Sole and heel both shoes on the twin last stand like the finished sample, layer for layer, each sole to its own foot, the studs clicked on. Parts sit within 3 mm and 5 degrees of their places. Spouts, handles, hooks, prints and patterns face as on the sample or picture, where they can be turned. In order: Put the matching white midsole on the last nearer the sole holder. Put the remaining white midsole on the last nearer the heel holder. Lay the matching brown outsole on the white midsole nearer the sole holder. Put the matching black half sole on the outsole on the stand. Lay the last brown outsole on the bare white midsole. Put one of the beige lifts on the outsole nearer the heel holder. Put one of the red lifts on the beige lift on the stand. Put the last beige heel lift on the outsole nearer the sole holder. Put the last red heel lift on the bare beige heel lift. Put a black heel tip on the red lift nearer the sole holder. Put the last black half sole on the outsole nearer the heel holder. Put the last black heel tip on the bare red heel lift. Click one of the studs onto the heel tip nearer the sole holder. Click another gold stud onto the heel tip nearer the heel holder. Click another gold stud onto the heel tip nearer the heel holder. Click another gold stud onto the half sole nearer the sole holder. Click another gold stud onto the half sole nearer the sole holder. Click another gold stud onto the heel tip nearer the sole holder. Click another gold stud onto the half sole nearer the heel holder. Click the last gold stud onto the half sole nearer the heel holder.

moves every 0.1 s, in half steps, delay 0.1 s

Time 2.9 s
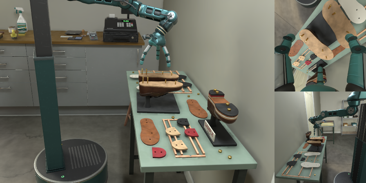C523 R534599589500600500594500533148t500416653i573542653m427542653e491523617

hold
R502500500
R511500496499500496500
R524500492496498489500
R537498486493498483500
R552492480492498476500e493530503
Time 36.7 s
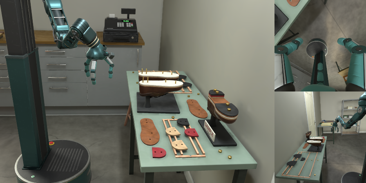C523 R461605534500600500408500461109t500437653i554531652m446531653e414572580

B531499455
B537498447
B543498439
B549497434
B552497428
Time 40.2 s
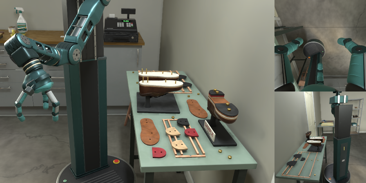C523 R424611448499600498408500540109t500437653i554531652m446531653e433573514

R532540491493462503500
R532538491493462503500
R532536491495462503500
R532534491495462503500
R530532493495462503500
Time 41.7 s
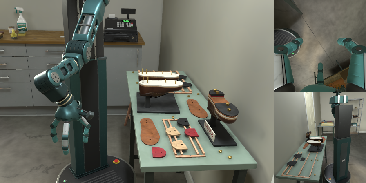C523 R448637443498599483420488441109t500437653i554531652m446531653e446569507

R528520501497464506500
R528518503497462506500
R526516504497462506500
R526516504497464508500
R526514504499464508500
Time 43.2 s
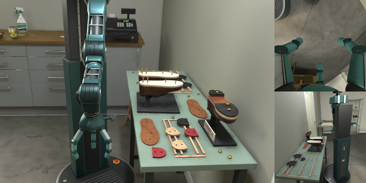C523 R468648447502597477512477404109t500437653i554531652m446531653e464569507

R523504510501462508500
R522504512501464508500
R524504512499464508500
R524504514499462506500
R524502514501462506500
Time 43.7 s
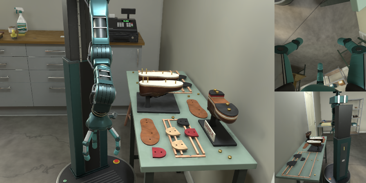C523 R474649450503597477546478414109t500437653i554531652m446531653e469574511

R520502515501466508500
R512502510499478506500
hold
hold
hold
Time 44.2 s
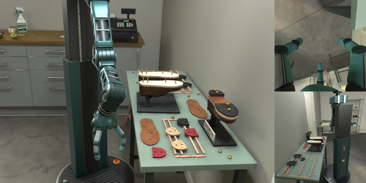C523 R478650453503597478566481427109t500437653i554531652m446531653e472577516

R509500506500486502500
R520500512501470506500
R525500518501462508500
R523500518501462506500
R523500518501462506500
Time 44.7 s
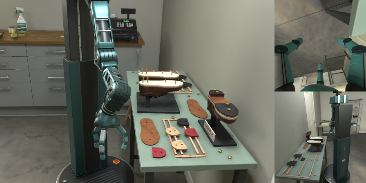C523 R482650455504598479578484440109t500437653i554531652m446531653e474580519

R523500518501462506500
R523500518499462506500
R521500520499464506500
R523498520501462508500
R523498520501462508500
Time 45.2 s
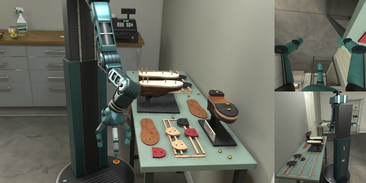C523 R488650460505598481595489470109t500437653i554531652m446531653e476585527

R523498520501464506500
R523500522501462506500
R525498522501462506500
R525498522501462506500
R525498522501464504500
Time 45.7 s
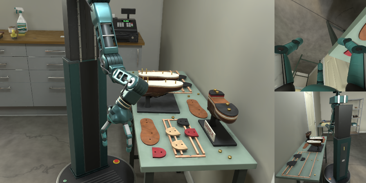C523 R494650466505599484600496504109t500437653i554531652m446531653e478589534

R522500524503464505500
R524498524503462505500
R524498524501462506500
R524498524501462506500
R524500526503462505500
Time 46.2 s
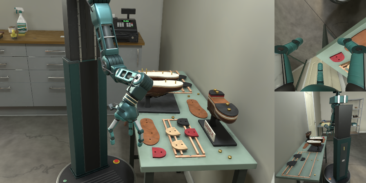C523 R500649472505599487593500538109t500437653i554531652m446531653e478592542

R526500527503462505500
R526500527501462504500
R526500527502462502500
R526502529504462503500
R526502529503464505500
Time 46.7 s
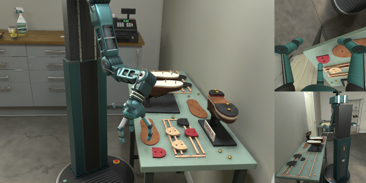C523 R507649479504599491574503567109t500437653i554531652m446531653e477595548

R526502529503464505500
R528502529504462503500
R528504529504462503500
R527504531502462502500
R529504531504462503500
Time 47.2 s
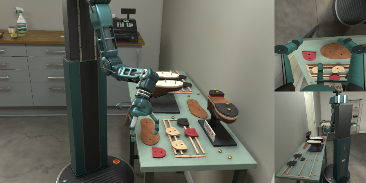C523 R513649486503600495550503587109t500437653i554531652m446531653e475596554

R529506531504462503500
R529506531504462503500
R529508531504464503500
R528508529502466502500
R522506524502472502500
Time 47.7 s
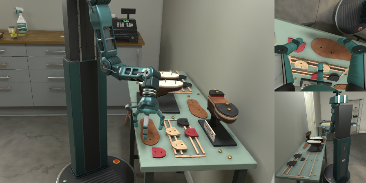C523 R522651495501600499514501599109t500437653i554531652m446531653e474597558

R515504517502482500500
R507502509502492500500
R502502502
hold
hold
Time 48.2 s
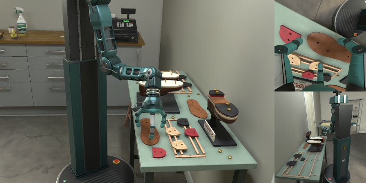C523 R525652499500600500499500600109t500437653i554531652m446531653e474598559

R500512498500498498500
R502524498
R500536500
R500538498
R500534500
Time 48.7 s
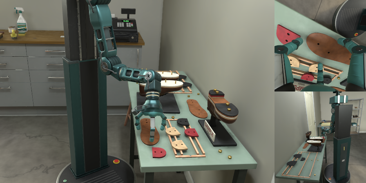C523 R525657499500600500498500600109t500437653i554531652m446531653e474598559

R500524500
R500512500
hold
hold
Rt500504500i497498500m502499500
Rt500510500i492496500m507496500
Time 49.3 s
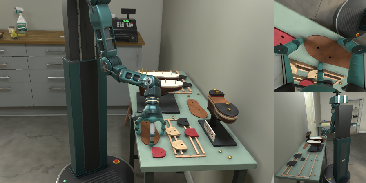C523 R525662499501600500498500600109t500437653i554531652m446531653e474598559

Rt500512500i489494500m510494500
Ri489494500m510494500
Rt500496500i498499500m501499500
Rt500498500i494497500m504497500
Rt500501499i491495499m508495499
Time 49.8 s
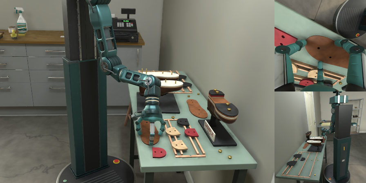C523 R525662499501600500498500600092t500445653i546527652m453527653e474598559

R500496500
R500492500t500503500
R500482500
R500476500
R500470500
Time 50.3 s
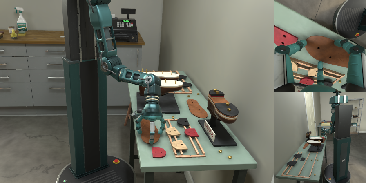C523 R525659499501600500498500600090t500448652i546527652m453527653e474598559

R500468500
R500470500
R500476500
R502484500
hold
